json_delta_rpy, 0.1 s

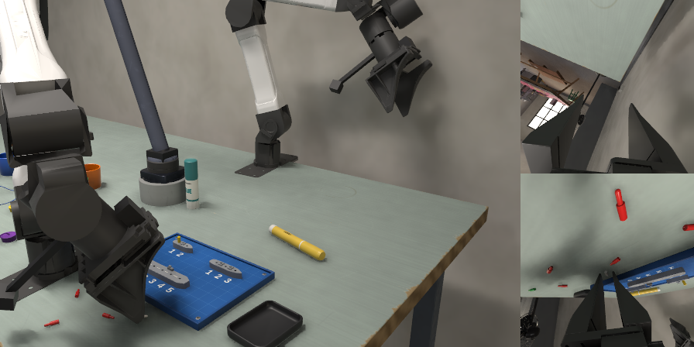R 255 -324 14, 37 48 -80, -80 60 -1, 18. L 366 305 170, 62 -28 -73, 13 96 -26, 75. Camera 657 -656 361, -51 79 -32, 84 54 0

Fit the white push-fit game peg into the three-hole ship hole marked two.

{"right": {"rotation": {"roll": 0.2, "pitch": 0.0, "yaw": -0.1}, "grip": 0.18}}
